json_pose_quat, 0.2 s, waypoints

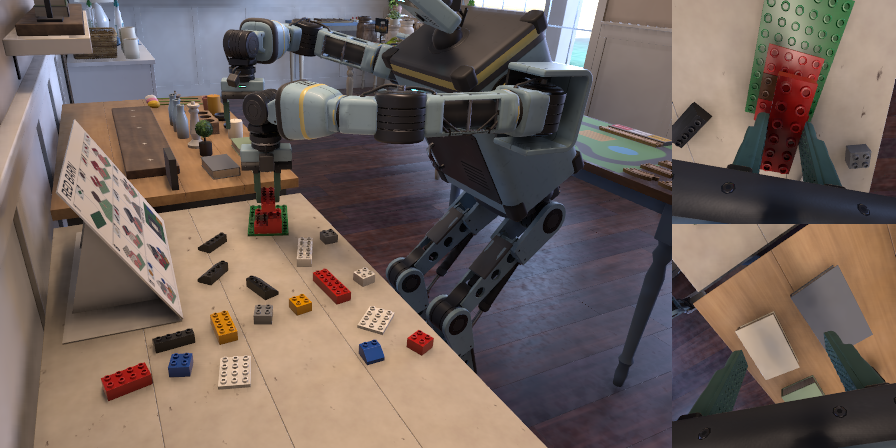R 559 -304 179, 1 0 -100, 95 -32 0, 77. L 596 -6 88, -1 0 -100, -95 30 0, 30. Base. Camera 936 1053 561, -39 -81 -44, -90 43 3
{"right": {"position": [0.559, -0.304, 0.179], "rotation": [0.000, 0.813, 0.582, 0.003], "gripper": 0.077}, "left": {"position": [0.596, -0.006, 0.088], "rotation": [0.004, 0.591, -0.806, 0.000], "gripper": 0.030}, "base": [0.000, 0.000, 0.000]}

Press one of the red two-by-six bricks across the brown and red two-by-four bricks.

{"left": {"position": [0.610, -0.028, 0.078], "rotation": [0.001, 0.591, -0.806, 0.003], "gripper": 0.000}}
